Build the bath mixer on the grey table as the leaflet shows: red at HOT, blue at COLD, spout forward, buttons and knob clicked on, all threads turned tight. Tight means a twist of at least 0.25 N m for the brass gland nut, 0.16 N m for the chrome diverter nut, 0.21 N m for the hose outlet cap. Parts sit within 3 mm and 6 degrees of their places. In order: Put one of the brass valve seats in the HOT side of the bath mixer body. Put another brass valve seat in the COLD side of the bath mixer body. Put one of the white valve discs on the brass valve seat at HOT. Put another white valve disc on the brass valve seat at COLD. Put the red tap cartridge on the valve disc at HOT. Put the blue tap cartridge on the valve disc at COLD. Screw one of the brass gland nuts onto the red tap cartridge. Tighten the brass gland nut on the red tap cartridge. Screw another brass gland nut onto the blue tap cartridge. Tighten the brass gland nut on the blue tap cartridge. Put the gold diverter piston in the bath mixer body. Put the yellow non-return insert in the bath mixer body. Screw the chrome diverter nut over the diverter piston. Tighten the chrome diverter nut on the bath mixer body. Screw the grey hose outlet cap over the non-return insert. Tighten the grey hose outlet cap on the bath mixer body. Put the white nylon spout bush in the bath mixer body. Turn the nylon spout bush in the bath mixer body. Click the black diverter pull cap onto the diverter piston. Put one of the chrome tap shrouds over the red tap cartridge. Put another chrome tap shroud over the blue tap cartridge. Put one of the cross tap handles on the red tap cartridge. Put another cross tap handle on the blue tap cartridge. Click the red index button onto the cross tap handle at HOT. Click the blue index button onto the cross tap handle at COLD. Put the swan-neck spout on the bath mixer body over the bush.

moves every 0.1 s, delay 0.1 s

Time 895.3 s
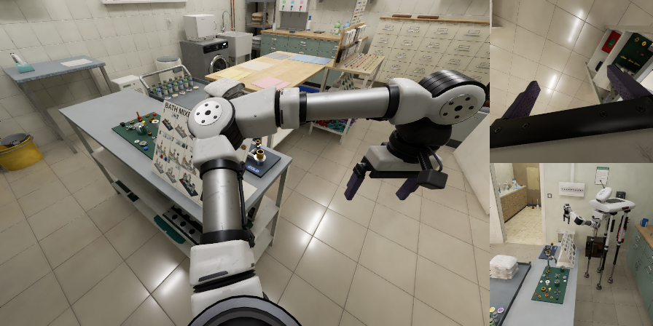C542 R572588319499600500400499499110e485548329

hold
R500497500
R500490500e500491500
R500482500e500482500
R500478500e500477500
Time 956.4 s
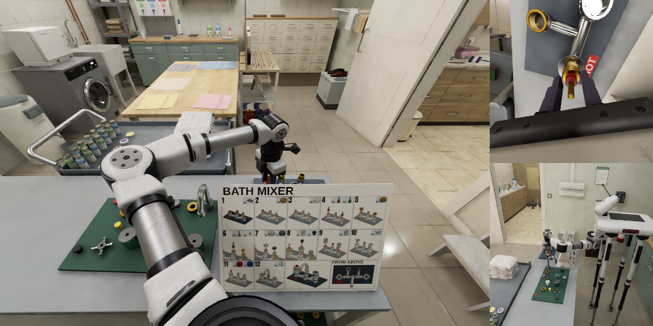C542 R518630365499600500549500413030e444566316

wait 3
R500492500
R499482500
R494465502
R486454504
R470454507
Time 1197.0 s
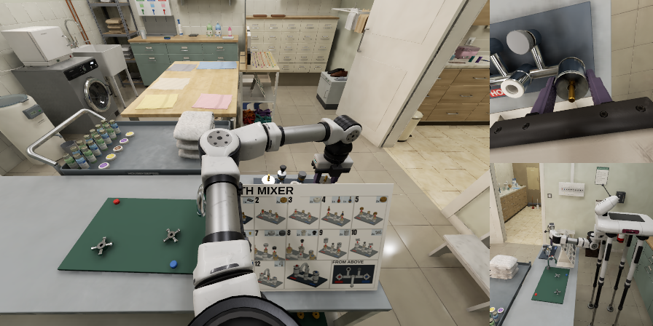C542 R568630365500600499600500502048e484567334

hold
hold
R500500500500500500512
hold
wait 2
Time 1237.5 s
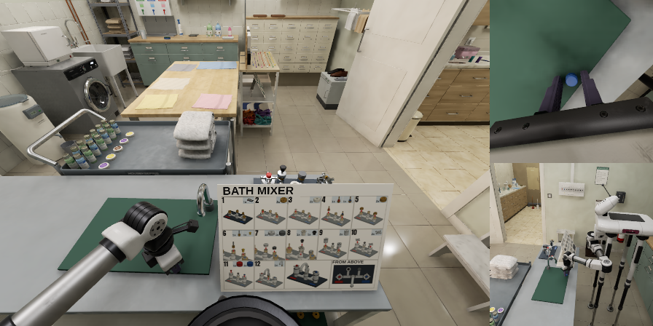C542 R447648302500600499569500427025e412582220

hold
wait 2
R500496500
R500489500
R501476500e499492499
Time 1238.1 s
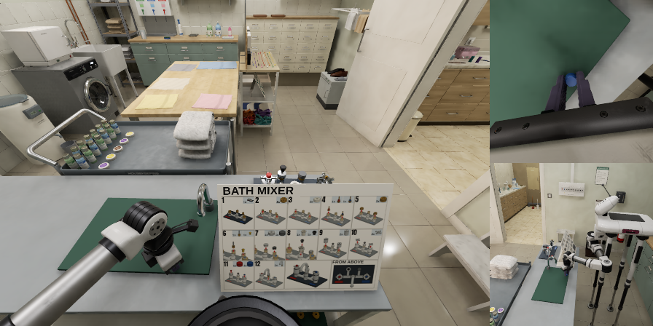C542 R447647302500600499569500427018e412581220

R502461501
R505448502
R508439502
R514435503
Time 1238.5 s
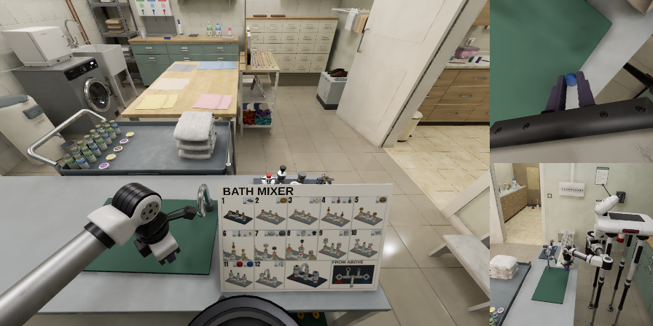C542 R448630303499600500569500427018e412575220

R519434505
R525437508
R531440510
R538444511
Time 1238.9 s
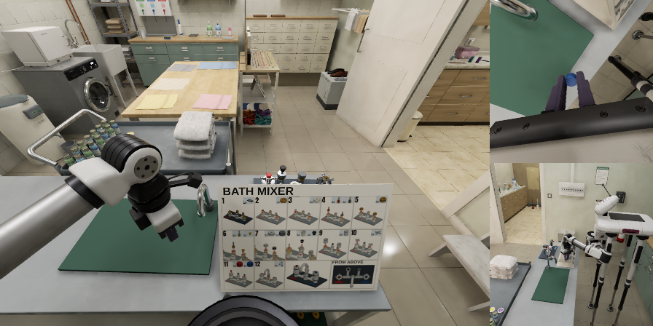C542 R456604305499600500569500427018e412561227

R545449511
R551456511e511463542
R557463509e510475553
R562470507e510487565
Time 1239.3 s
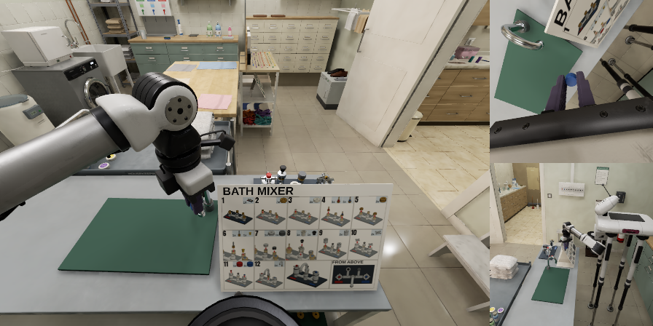C542 R474584310499600499569500428018e416544241

R565477506e513493573
R567484505e523484567
R568488503e530483565
R568492502e536489568
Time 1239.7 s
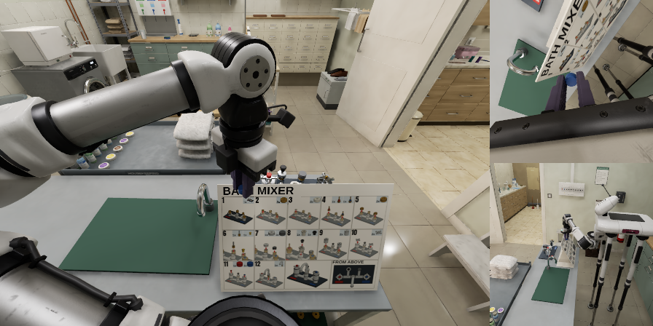C542 R500575312499600499569501428018e422538268

R569496501e542500575
R569499503e550505574
R569501504e557507568
R568502508e561504557
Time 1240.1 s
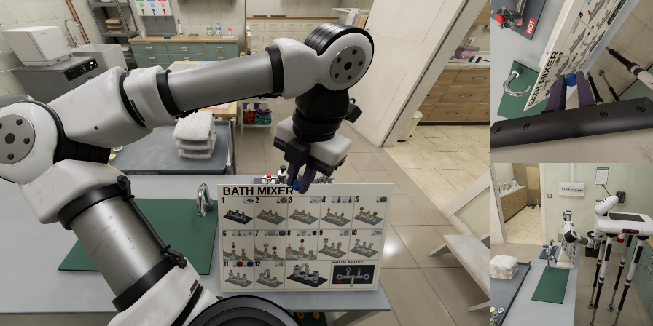C542 R528573313499600500569501428018e439536297

R566504514e563504548
R563507523e561509541
R558510533e557510532
R548513545
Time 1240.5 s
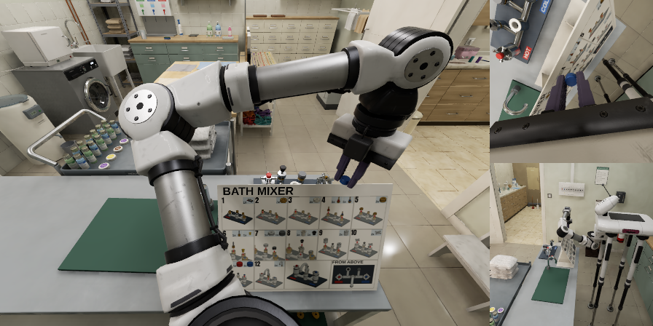C542 R554575320498600499569501428018e464538318

R535515555
R521520562
R511525565
R506534562
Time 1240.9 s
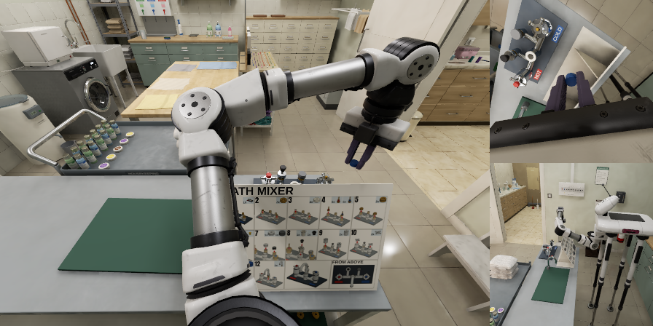C542 R567582342499600499569500428018e480542325

R503543554
R502553543e506523509
R501559532
R500556520
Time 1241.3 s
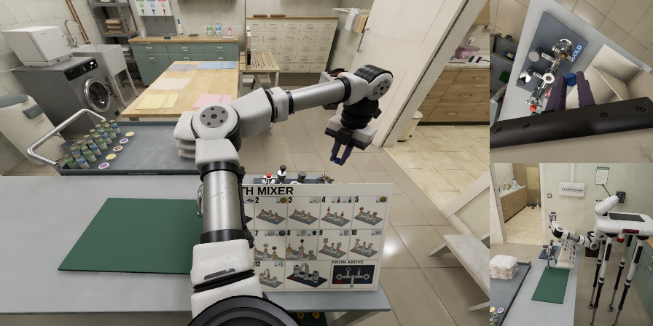C542 R569599361499600499569500428018e485551330

R499545510
R498528504
R499512502
R499503501
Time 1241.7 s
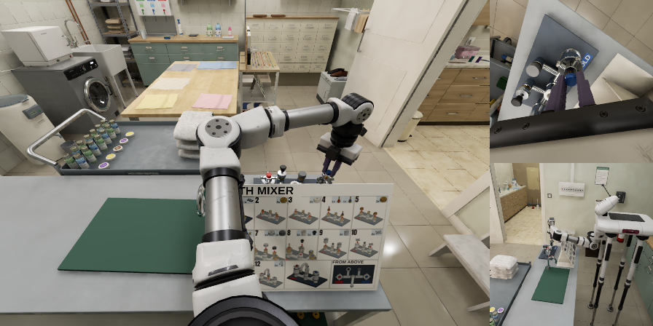C542 R568615365499600500569501427018e485559332

hold
hold
R500504500
R500508500
R500510500
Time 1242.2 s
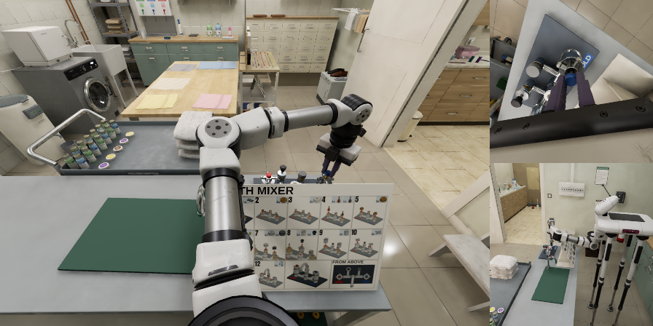C542 R568616365499600500569501427018e485560332

R500508500
R500506500
R500507500
R500506500
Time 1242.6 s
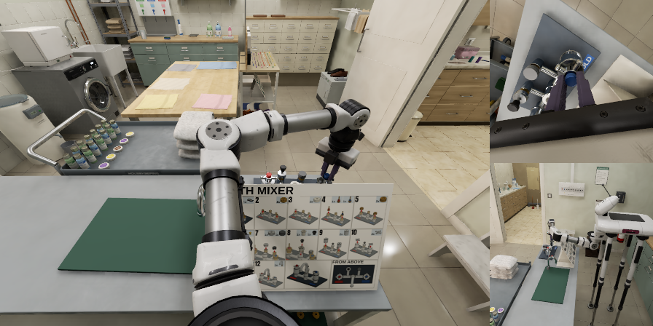C542 R568619365499600500569501427018e485561333

R500507500
R500507500
R500507501
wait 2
R500505501
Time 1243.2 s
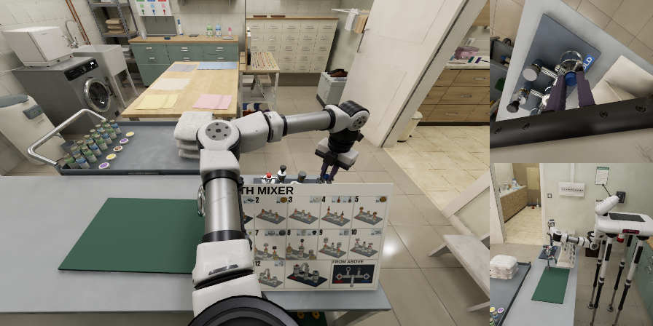C542 R568620365499600500569501427018e485562333

R500503500
R500500500
R500499500
R500498500
hold
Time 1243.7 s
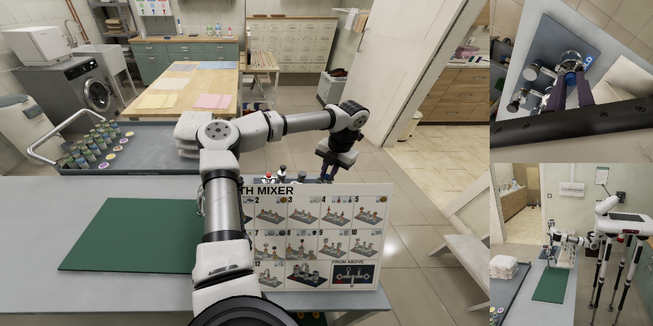C542 R568619365499600500569500427018e485561333

hold
R500498501500500500513
hold
hold
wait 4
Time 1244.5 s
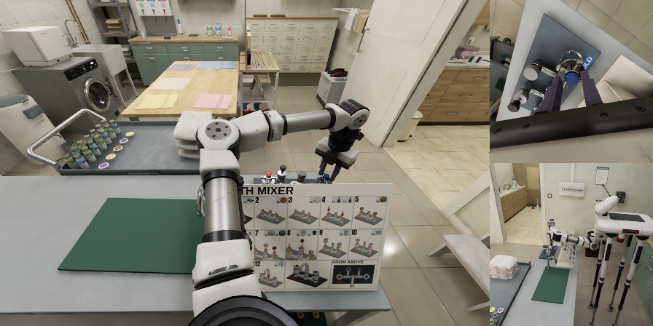C542 R568619365499600500569501427031e485561333

hold
R498494499500500500506
R494487499
R478482497501498500500
R461483495500496500500
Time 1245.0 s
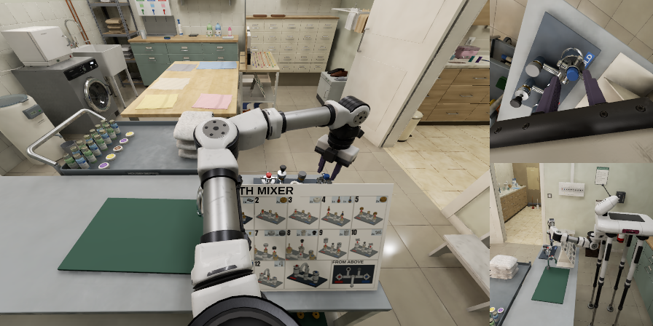C542 R566616365499600500569501428037e484560332

R447485493500492500500
R441488492500489500500
R438491492500486500500
R438492492499484500500
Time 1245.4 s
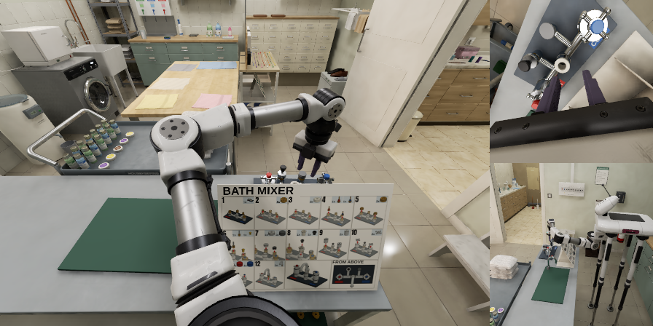C542 R545610362499600501577501436037e466556326

R438493492499482500500
R438493492499482500500
R437494492499482501500
R437493492499483501500
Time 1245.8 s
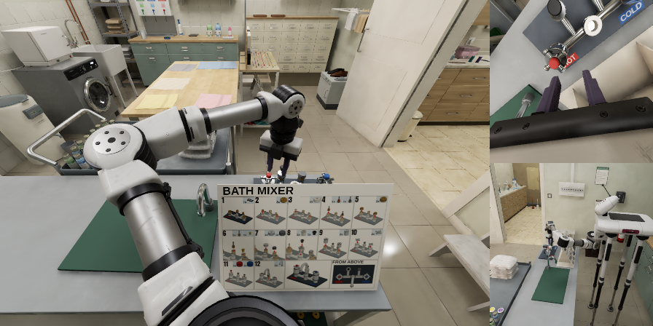C542 R520607358500600500590500457037e446553313

R437493492499483500500e462500460
R438493492499483500500e465502460
R438494492500483500500
R438494492500484500500
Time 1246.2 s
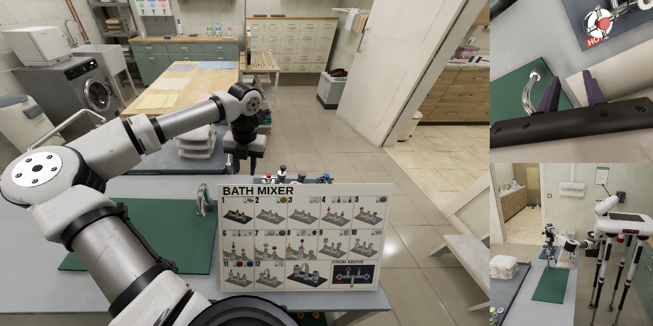C542 R495604355500600499598500480037e430553297

R439496492500487500500
R443497493499491501500
R456501494499495501500
R471505496
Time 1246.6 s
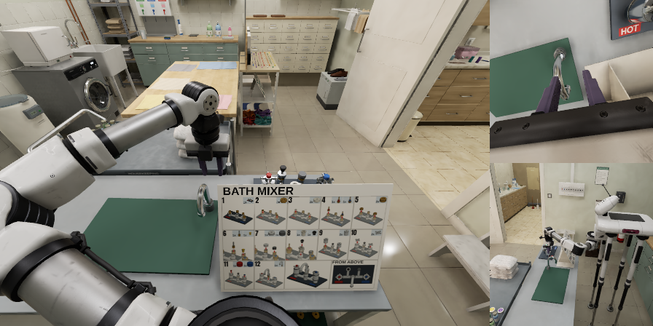C542 R471603351500600499600500497037e420554280

R486505499
R495502500
hold
hold
R500508501501500500500
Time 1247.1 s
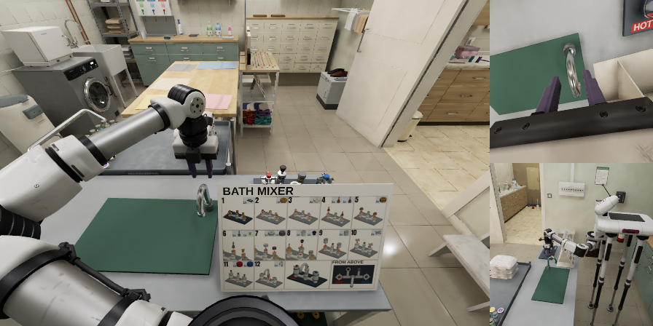C542 R466604350500600499600500497037e417555276

R499517503502500500500
R499525503503500501500
R499529502
R499531502
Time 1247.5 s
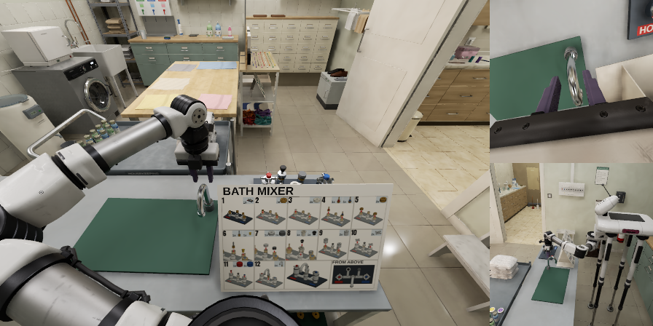C542 R465611351499600502600501497037e417557275

R499532501501499500500
R500528501
R500522501
R500516500
